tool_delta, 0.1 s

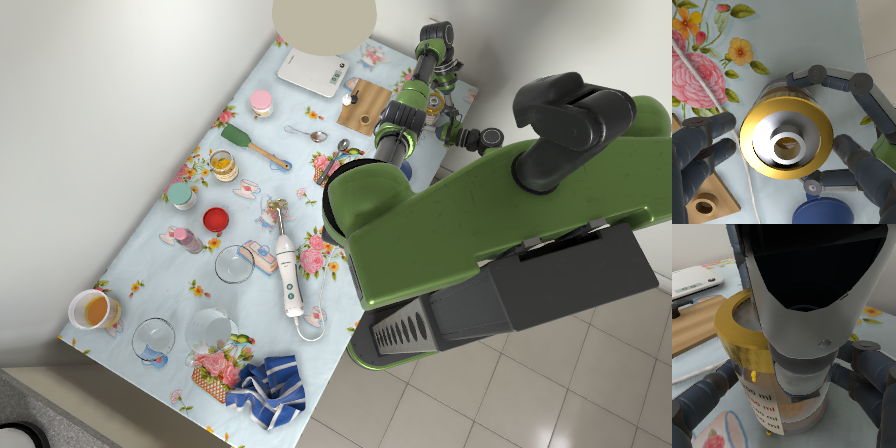R 359 1212 787, -42 34 84, 90 0 44, 64, tips 0 -40 145, 12 41 146, -12 41 146. L 354 1160 795, 0 100 0, 61 0 -79, 76, tips 0 48 146, 12 -46 147, -12 -46 147. Base. Camera 1264, 3 95 30, 100 -3 0

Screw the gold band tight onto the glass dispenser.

R500500500500500500485t500539488i500468493m500468493 L500499500500500463501t500500500i500500500m500499500 B500500500
